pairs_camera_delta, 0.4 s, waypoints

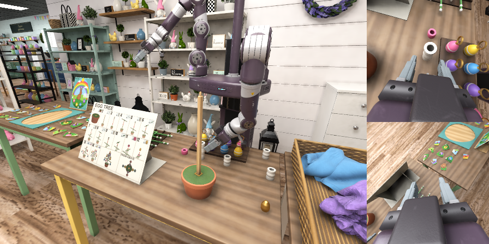R -283 -375 1090, -70 71 2, -33 -34 88, 56. L 128 114 871, -61 56 56, 45 -34 83, 57. Base. Camera 1269, -1 -93 -36

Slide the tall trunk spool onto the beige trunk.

R: position x=+0 y=+0 z=+0 | L: position x=-38 y=+33 z=+33 | base forward=+0 left=+0 turn_left=+0.0
